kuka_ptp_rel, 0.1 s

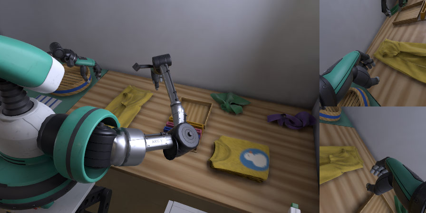R joints 57 39 -38 95 55 -75 6, 595 -162 999, 6 3 -100, 87 48 6, 34, tips 15 22 124, 21 71 126, 4 71 125, -12 71 122, -28 74 109. L joints 47 40 -29 107 58 -79 2, 538 150 1002, 5 -4 -100, -80 60 -7, 34, tips 15 -22 124, 21 -71 125, 4 -72 125, -13 -72 122, -28 -74 109. Torso joints 273. Base. Camera -297 -536 1680, 71 29 -65, 35 -94 -3

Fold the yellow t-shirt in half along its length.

R: PTP_REL {A1 0.50, A2 -0.89, A3 -0.31, A4 -1.07, A5 -0.70, A6 -0.09, A7 0.93}
R: GRIP(36.6)
R: SET_thumb({thumb_x -0.2, thumb_y -1.4, thumb_z -0.1})
R: SET_index({index_x -0.1, index_y 1.5, index_z -0.1})
R: SET_middle({middle_x 0.0, middle_y 2.1, middle_z 0.0})
R: SET_ring({ring_x 0.0, ring_y 2.8, ring_z 0.0})
R: SET_little({little_x -0.5, little_y 2.3, little_z -0.5})
L: PTP_REL {A1 1.24, A2 -1.36, A3 -0.65, A4 -2.05, A5 -0.51, A6 0.02, A7 0.04}
L: GRIP(37.2)
L: SET_thumb({thumb_x 0.1, thumb_y 2.1, thumb_z 0.0})
L: SET_index({index_x 0.0, index_y -3.1, index_z 0.0})
L: SET_middle({middle_x 0.5, middle_y -2.2, middle_z 0.4})
L: SET_ring({ring_x -0.1, ring_y -1.7, ring_z 0.2})
L: SET_little({little_x -0.1, little_y -1.9, little_z 0.0})
